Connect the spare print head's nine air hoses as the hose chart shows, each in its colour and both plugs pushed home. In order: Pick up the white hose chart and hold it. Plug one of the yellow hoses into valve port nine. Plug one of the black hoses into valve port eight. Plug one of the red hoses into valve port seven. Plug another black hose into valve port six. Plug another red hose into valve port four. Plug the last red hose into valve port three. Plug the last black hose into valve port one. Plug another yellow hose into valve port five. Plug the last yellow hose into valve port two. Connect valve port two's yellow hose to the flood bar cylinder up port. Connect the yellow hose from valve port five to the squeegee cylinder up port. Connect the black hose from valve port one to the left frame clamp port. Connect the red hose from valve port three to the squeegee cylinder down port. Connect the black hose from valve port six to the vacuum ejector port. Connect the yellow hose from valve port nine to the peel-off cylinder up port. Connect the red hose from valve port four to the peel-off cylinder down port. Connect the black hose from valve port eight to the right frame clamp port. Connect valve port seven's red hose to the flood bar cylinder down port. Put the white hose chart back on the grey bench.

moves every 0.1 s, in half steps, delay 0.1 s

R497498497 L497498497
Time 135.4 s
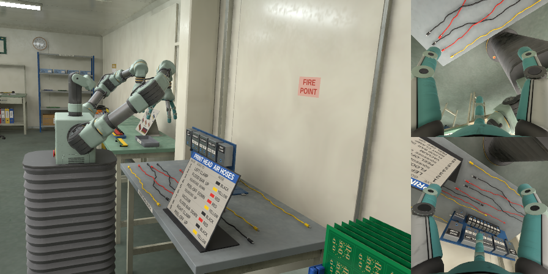C510 R452556672500600500459500591142t500418647i571541647m429541647e444521607 L407554747500600500541500409142t500582647i571459647m429459647e349522778

R497494497 L497494497
R498482499e502486504 L497482497e506486499
R498466499e502470504 L498466499e506470499
R498450499e502454504 L500448497e504452498
R497438497e497444503 L498436496e504442495
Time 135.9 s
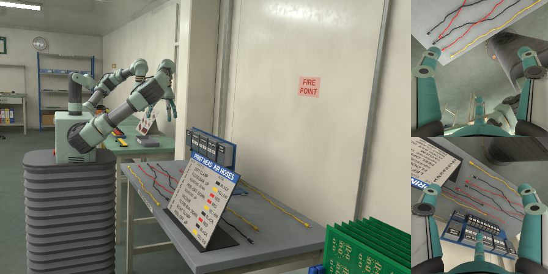C510 R452552672500600500459500591142t500418647i571541647m429541647e444517607 L407550747500600500541500409142t500582647i571459647m429459647e349517778

R498436496e496442505 L497434497e504440495
R498436496e496442505 L497436497e504442495
R497442497e501448506 L498444499e504446498
R498446499e502450504 L500446497e506448499
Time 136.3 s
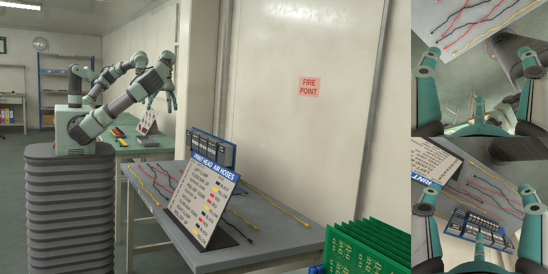C510 R452541672500600500459500591142t500418647i571541647m429541647e443506607 L406540747500600500541500409142t500582647i571459647m429459647e349507777

R498448499e503452503 L500448497e504450501
R498448499e503450503 L498448499e504450501
R497448497e503450503 L497448497e504450501
R497448497e503450503 L497448497e504450501
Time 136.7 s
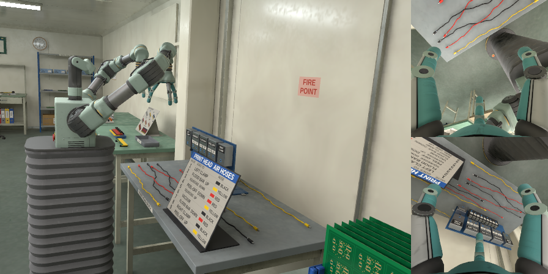C510 R452534672500600500459500591142t500418647i571541647m429541647e443500607 L407532747500600500541500409142t500582647i571459647m429459647e349500777

R497452497e506454502 L497452497e506452502
R497462497e510462501 L497462497e508460506
hold
L500490497
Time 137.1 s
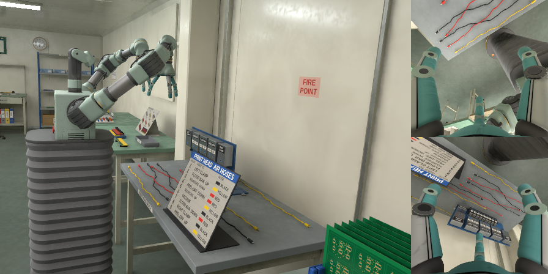C510 R452525672500600500459500591142t500418647i571541647m429541647e444491607 L407524747500600500541500409142t500582647i571459647m429459647e349492778

R500498497
hold
hold
hold
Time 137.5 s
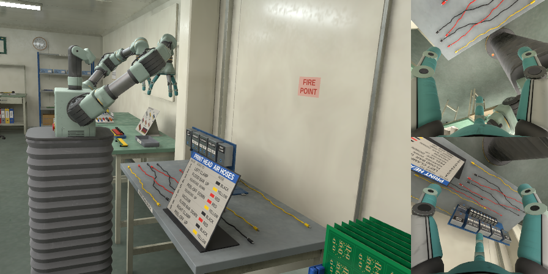C510 R453525672500600500459500591142t500418647i571541647m429541647e445490607 L407523747500600500541500409142t500582647i571459647m429459647e350491778

hold
E493502
E474506
E450512
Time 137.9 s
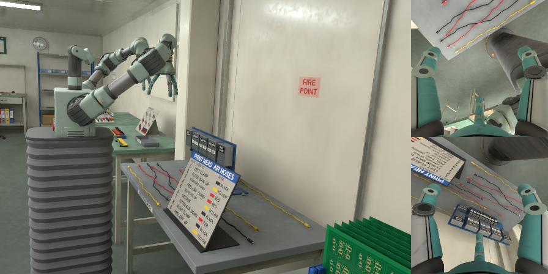C510 R452525672500600500459500591142t500418647i571541647m429541647e444490607 L407523747500600500541500409142t500582647i571459647m429459647e350490778

E438514
E448512
hold
hold
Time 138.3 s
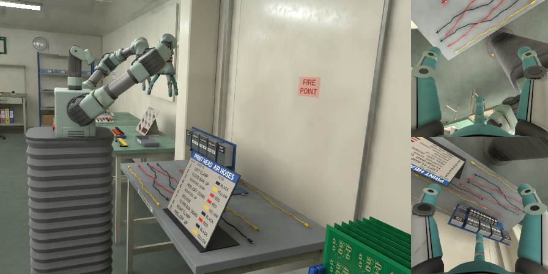C510 R452525672500600500459500591142t500418647i571541647m429541647e444490607 L407523747500600500541500409142t500582647i571459647m429459647e350490778

hold
hold
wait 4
R496498498502498501500
R494500499501494503500
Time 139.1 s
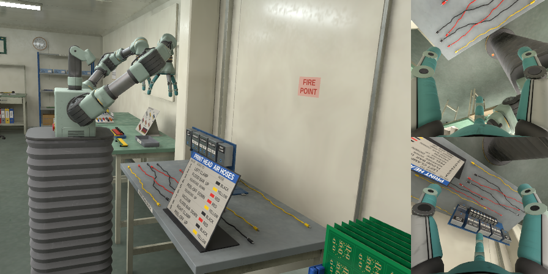C510 R452525672500600500459500591142t500418647i571541647m429541647e444490607 L407523747500600500541500409142t500582647i571459647m429459647e350490778

R491504500503490503500
R489506504504486506500
R486508507507482510500e506510501
R482508510508478512500e506510501
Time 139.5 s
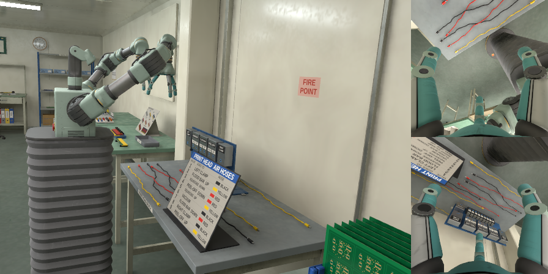C510 R451526673497600502453497588142t500418647i571541647m429541647e445491606 L407523747500600500541500409142t500582647i571459647m429459647e350490778

R480510511511474514500e509512500
R475510513513470515500e513518499
R472512514517466516500e514520498
R467512516518464519500e516522498
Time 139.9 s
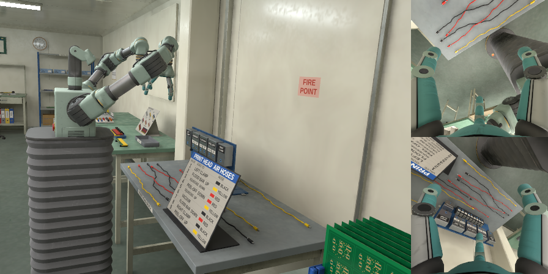C510 R448527675490599506442489581142t500418647i571541647m429541647e446493606 L407523747500600500541500409142t500582647i571459647m429459647e349490778

R464510517521460521500e517526497
R460508519525458522500e519528497
R455504521529456524500e518530495 L496498498
R453502522534456526500e518532495
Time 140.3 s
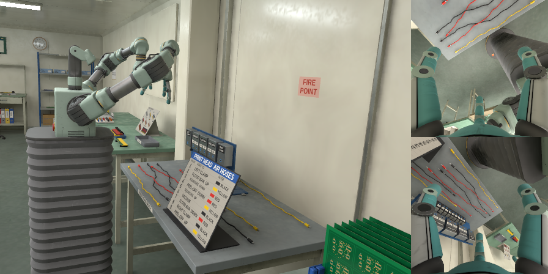C510 R441530679474595515426470560142t500418647i571541647m429541647e450498605 L407523747500600500541500409142t500582647i571459647m429459647e349490778

R448496523538456528500e519534493
R446492522541456530500e520538494
R444484523546458529500e521540492
R444476523551460532500e521542492
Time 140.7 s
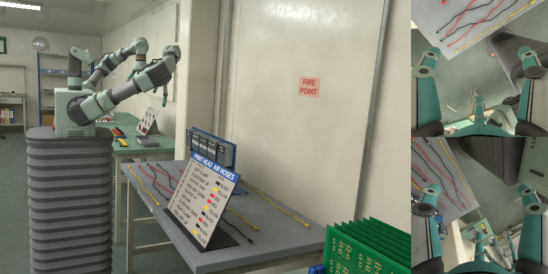C510 R433529683456587524421450535142t500418647i571541647m429541647e452502603 L407523747500600500541500409142t500582647i571459647m429459647e349490778

R444466521555462534500e520544489
R447458520559466535500e520546489
R451448517562470537500e519548487
R458440516566476539500e519550487
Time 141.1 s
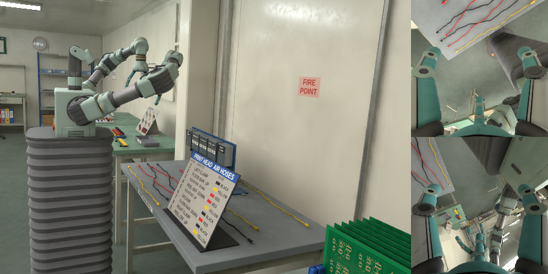C510 R423524688434567535428430497142t500418647i571541647m429541647e455509601 L407523747500600500541500409142t500582647i571459647m429459647e349490778

R465432515568482539500e517552486
R476424513570490540500e516554483
R489418510569498542500e515554482
R503412508568506544500e515558482
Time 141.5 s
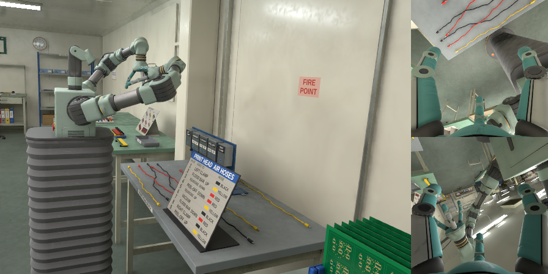C510 R417512692418533546447425460142t500418647i571541647m429541647e458517599 L407523747500600500541500409142t500582647i571459647m429459647e349490778

R520412505564514544500e513556482
R536414503562520543500e511558481
R552420502555528543500e509558480
R569430503550536545500e507560479
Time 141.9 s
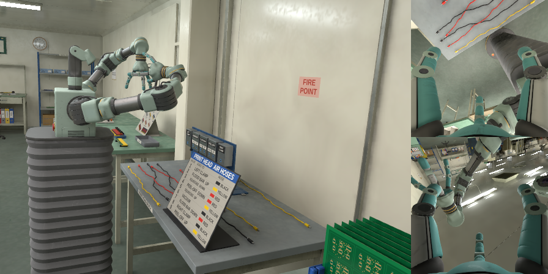C510 R419496693418492556462435435142t500418647i571541647m429541647e460526595 L407523747500600500541500409142t500582647i571459647m429459647e349490778

R585440506539544544500e503554473
R600452512525552542500e499536469
R607464515507558538500e494518464
R612478515493560534500e490506458
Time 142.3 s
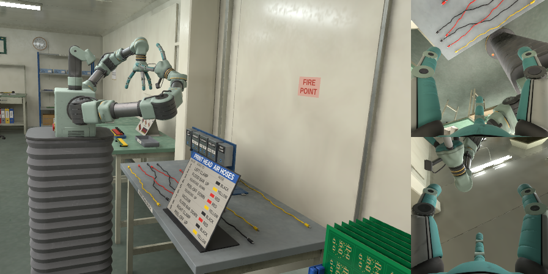C510 R434484695439458567461443428142t500418647i571541647m429541647e460534590 L407523747500600500541500409142t500582647i571459647m429459647e349490778

R615494512484560535500e488500457
R616510506478560534500e487496457
R615526497472558533500e485492456
R611540488468556532500e484490458
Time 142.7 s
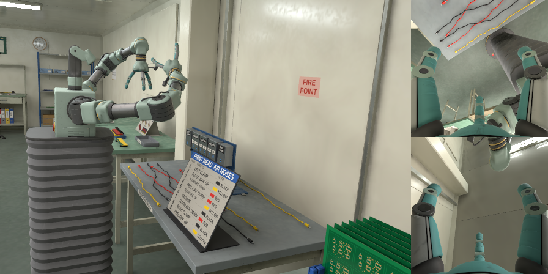C510 R458483698481455587451427452142t500418647i571541647m429541647e458534581 L407523747500600500541500409142t500582647i571459647m429459647e349490778

R606554480464554530500e482490457
R596572471458550529500e481490459
R588582461456548530500e481492459
R575590450454542530500e481492460
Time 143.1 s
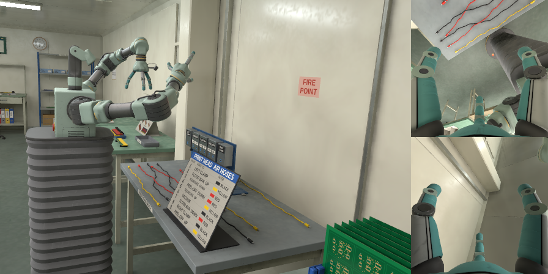C510 R475492696512472595454413480142t500418647i571541647m429541647e455533575 L407523747500600500541500409142t500582647i571459647m429459647e349491778

R560600444452538529500e482496463
R548606436448534527500e481494465
R534610430446530528500e481496465
R520608421445526525500e480494467
